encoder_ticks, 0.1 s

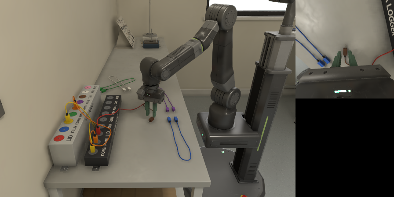R joints -34 25 87 0 69 -31, 470 200 42, -1 0 -100, 90 -43 -1, 22. Torso joints 253. Base. Camera 494 1053 567, -1 -89 -46, -100 1 0
1661,2331,3035,2053,2828,1698,22,253,0,0,2048

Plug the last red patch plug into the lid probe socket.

1660,2326,3027,2052,2842,1699,21,253,0,0,2048
